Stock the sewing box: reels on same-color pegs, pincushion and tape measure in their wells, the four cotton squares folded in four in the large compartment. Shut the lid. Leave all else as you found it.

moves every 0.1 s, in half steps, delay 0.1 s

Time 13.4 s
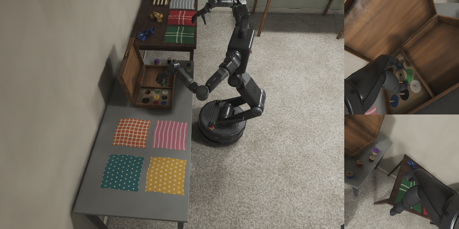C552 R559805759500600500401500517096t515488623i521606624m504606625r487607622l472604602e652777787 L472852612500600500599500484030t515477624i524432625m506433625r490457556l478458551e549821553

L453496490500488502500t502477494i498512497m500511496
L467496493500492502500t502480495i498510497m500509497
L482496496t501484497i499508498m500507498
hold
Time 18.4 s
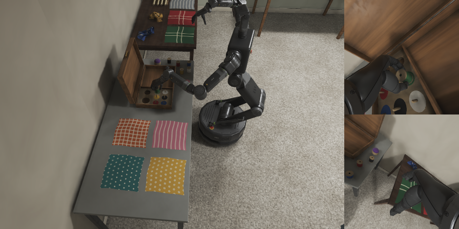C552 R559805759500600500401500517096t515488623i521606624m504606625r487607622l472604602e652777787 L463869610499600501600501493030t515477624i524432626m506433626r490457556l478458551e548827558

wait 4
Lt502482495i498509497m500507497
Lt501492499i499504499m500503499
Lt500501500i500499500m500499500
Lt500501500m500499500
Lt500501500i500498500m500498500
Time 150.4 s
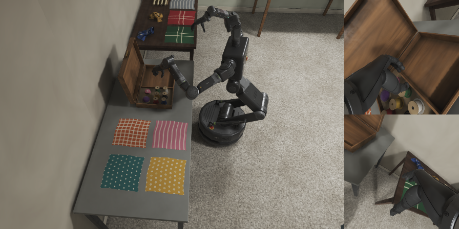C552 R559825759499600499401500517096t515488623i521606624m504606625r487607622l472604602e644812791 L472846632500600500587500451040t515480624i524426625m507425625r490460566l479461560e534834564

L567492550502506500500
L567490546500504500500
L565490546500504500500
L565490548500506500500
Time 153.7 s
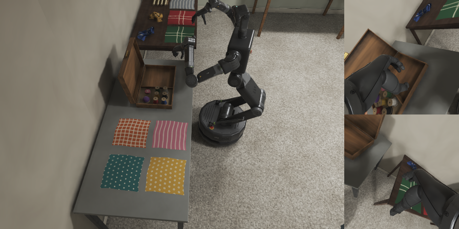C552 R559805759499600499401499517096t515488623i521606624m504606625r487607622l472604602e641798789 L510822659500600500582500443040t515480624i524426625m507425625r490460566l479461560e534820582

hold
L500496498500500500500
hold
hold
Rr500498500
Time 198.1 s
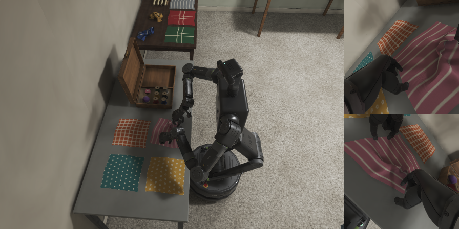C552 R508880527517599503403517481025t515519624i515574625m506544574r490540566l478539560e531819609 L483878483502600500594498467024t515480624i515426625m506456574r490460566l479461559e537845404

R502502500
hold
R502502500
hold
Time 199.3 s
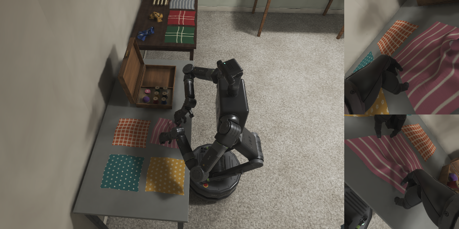C552 R513880527517599503403517481025t515519624i515575625m506544574r490540566l478539560e532821610 L483878483502600500594498467024t515480624i515426625m506456574r490460566l479461559e537845404

R524498500
R524500500
R522500500
R524500500
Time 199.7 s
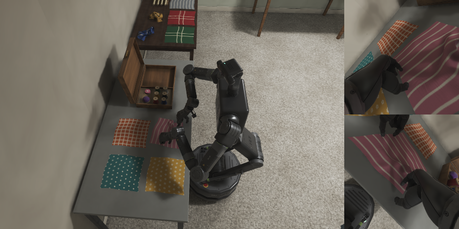C552 R518880527517599503403517481025t515519624i515575625m506544574r490540566l478539560e533823610 L483878483502600500594498467024t515480624i515426625m506456574r490460566l479461559e537845404

R524500500
R524500500
R522498500
R524498500
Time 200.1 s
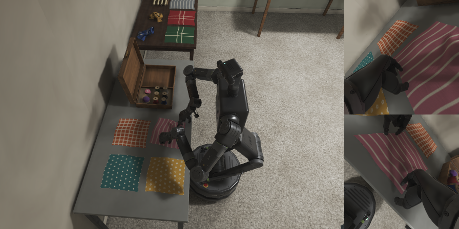C552 R523880527517599503403517481025t515519624i515575625m506544574r490540566l478539560e533824609 L483878483502600500594498467024t515480624i515426625m506456574r490460566l479461559e537845404

R522498500
R522498500
R522500500
R518500500
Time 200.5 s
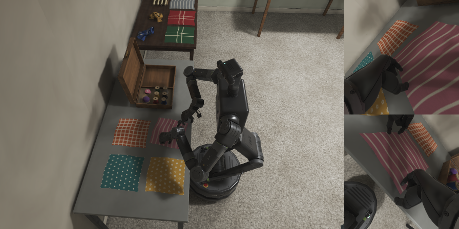C552 R527880526517599503403517481025t515519624i515575625m506544574r490540566l478539560e534826609 L483878483502600500594498467024t515480624i515426625m506456574r490460566l479461559e537845404

R510500501
hold
hold
R500494500
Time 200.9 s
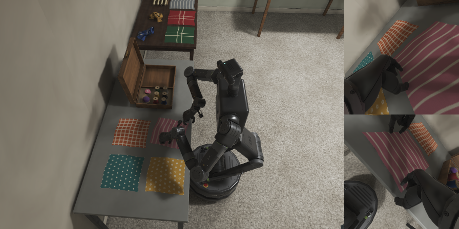C552 R529880527517599503403517481025t515519624i515575625m506544574r490540566l478539560e534827609 L483878483502600500594498467024t515480624i515426625m506456574r490460566l479461559e537845404

R500488500 L502498500498502502500
R500478500
R496472500 L500498500500504500500
R484474502500502502500 L500500502500504500500
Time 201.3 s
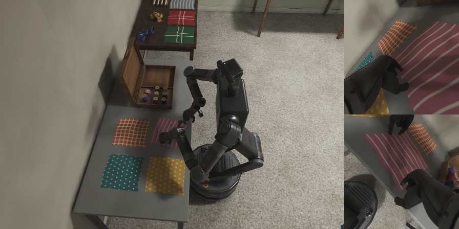C552 R529877527517599503403517481025t515519624i515575625m506544574r490540566l478539560e533825609 L483878483501600499594498466024t515480624i515426625m506456574r490460566l479461559e537845404

R472480505500504504500 L500500502500504500500
R465490507501506506500 L502500502500506500500
R462496506499506506500e499486506 L502498500500506500500
R462500506498506504500 L502498500500504500500
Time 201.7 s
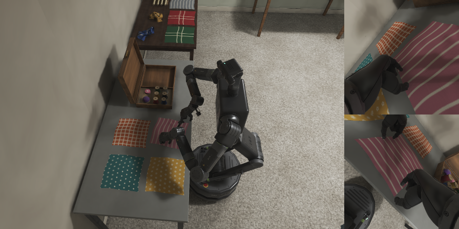C552 R521875528513599502402513485025t515519624i515575625m506544574r490540566l478539560e533822610 L483878483501600499592498462024t515480624i515426625m506456574r490460566l479461559e537845403

R462498506500506504500 L502498500500504500500
R460500506501508506500 L500500500500506500500
R460500506499506506500 L500500500500506500500
R462500506499506506500 L502500502500506500500
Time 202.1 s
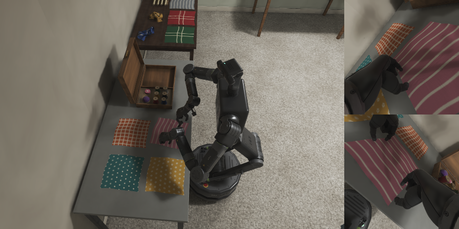C552 R513875529510599501401511489025t515519624i515575625m506544574r490540566l478539560e533821611 L483879483502600499591498459024t515480624i515426625m506456574r490460566l479461559e537844403

R460498506501506506500
R462498506501506506500 L502500500500504500500
R462500506499506506500e496492500 L502500500500506500500
R462500506499506506500 L502500500500506500500
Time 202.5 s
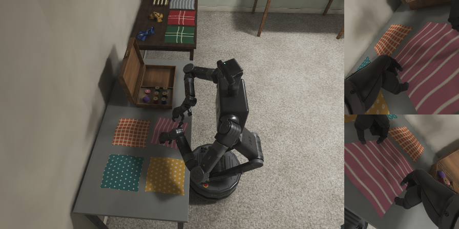C552 R504875530506600500400506494025t515519624i515575625m506544574r490540566l478539560e532820611 L483879483501600499589498455024t515480624i515426625m506456574r490460566l479461559e537844402

R462500506499506506500 L502500502500506500500
R462504506501508506500 L500500502
R468510505501506506500 L502502502500504502500
R478518504 L502504502500504502500
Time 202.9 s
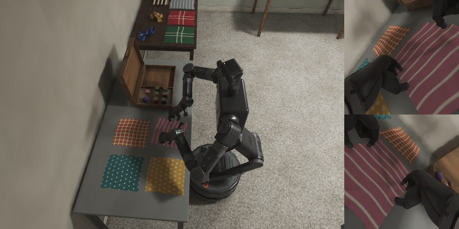C552 R497876531503600500400503498025t515519624i515575625m506544574r490540566l478539560e532820610 L483879483501600499588498453024t515480624i515426625m506456574r490460566l479461559e537844402

R490524503 L502504500500504500500
R498520502 L502502500
R502512500 L502500500
R502504500
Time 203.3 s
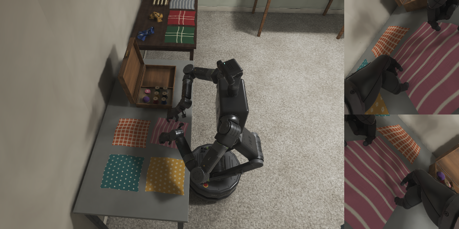C552 R496880531502600500400502498025t515519624i515575625m506544574r490540566l478539560e533822610 L484880483501600499587498451024t515480624i515426625m506456574r490460566l479461559e538844401

R502500500500502500500
hold
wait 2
R502500500 L500500500
R502502500 L500502500
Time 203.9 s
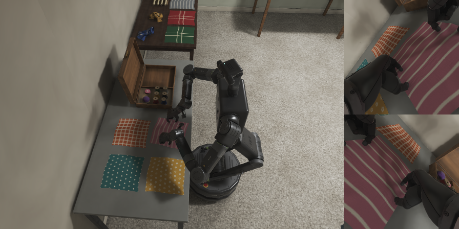C552 R496881531502600500400502499025t515519624i515575625m506544574r490540566l478539560e533823610 L484880483501600499587498451024t515480624i515426625m506456574r490460566l479461559e538844401

R502504500 L502504500
R500504500 L502504502
R500504500 L502504500
R502504500 L500502500
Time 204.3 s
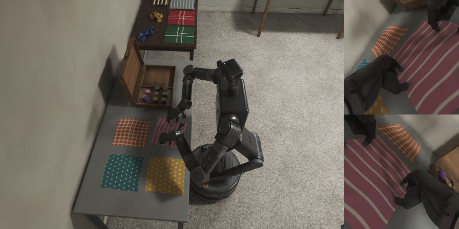C552 R496881531502600500400502499025t515519624i515574625m506544574r490540566l478539560e533823610 L484881483501600499587498451024t515480624i515426625m506456574r490460566l479461559e538844401

R502504500 L502504500
hold
Li500499501
hold
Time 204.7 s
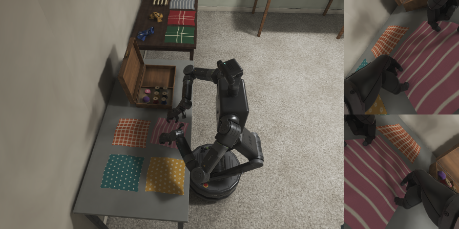C552 R496881531501600500400501499025t515519624i515574625m506544574r490540566l478539560e533823609 L484881483500600499587499451024t515480624i515427626m506456574r490460566l479461559e538844401

hold
Ri501500501 L500504500
hold
hold
R502506500
Li501498500
Ri500501500
Li500497500
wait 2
R502504500500498498500
L502502500
hold
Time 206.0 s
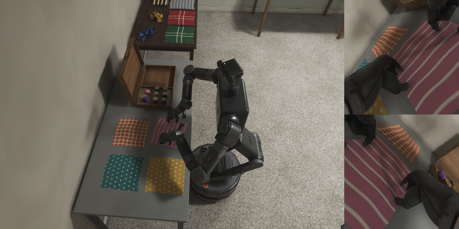C552 R496882531501600500400501498025t515519624i515574625m506544574r490540566l478539560e533823610 L484882483500600499587499451024t515480624i515426625m506456574r490460566l479461559e538844401

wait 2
L500504500
hold
Ri501501500
hold
Ri501501501
hold
Rt500505500i500496500 Lt500495500i500503500
Ri500494500 Li500504500
R502502500
Rt500503500i500494499 L502502500t500496500i500504500
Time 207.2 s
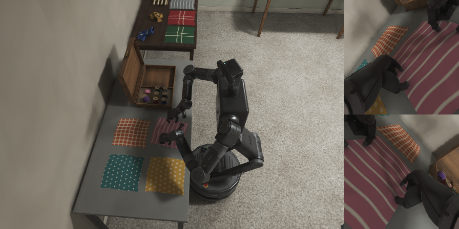C552 R496881531501600500400501498019t515524624i515572626m506544574r490540566l478539560e533823610 L483882483500600499587499451019t515476624i515427625m506456574r490460566l479461559e538844401

Rt500503500i500492499 Li500504500
Rt500503500i500494500 Lt500497500i500504500
Rt500503500 L502504500t500497500i500505500
R502504502500500500500t500503500i501494500 Lt500496500i500505500
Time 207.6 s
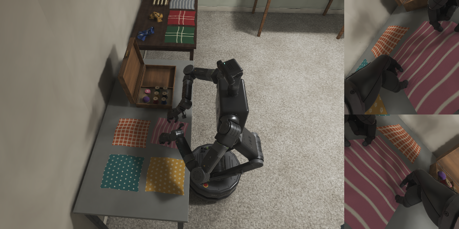C552 R496881531501600500400501498014t515527624i515567626m506544574r490540566l478539560e533823610 L483881483500600499587499451014t515472624i515430625m506456574r490460566l479461559e538844401

R502504502t500504500i501493499 Li500505500
Rt500504500i501492499 Lt499497500i500506500
Rt500504500 L504502500t499497500i500506500
Rt500504500i500495500 Lt500497500i501506500
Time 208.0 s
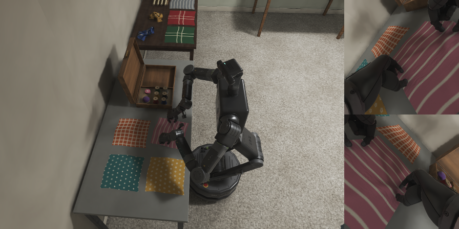C552 R495881531501600500400501498007t515531624i516561625m506544574r490540566l478539560e533823610 L483881484500600499587499451009t515469624i515434626m506456574r490460566l479461559e538844401

Rt500504500i501495500 Lt500496500i501507500
Rt500504500i501494500 Lt500496500i501507500
Rt500504500i501493499 Lt500496500i501507499
Rt500504500i501493499 Lt500496500i501507499
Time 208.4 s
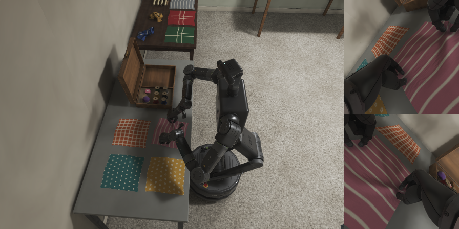C552 R495881531501600500400501498000t515536624i516556626m506544574r490540566l478539560e533823610 L484881484501600499587499451000t515464624i516443626m506456574r490460566l479461559e538844401

Rt500504500i501494499 Lt500496500i501506500
Rt500504500i501495499 Lt500496500
Rt500505500i501495499 Lt500496500i501505499
Ri500496499 Lt500495500i501506498
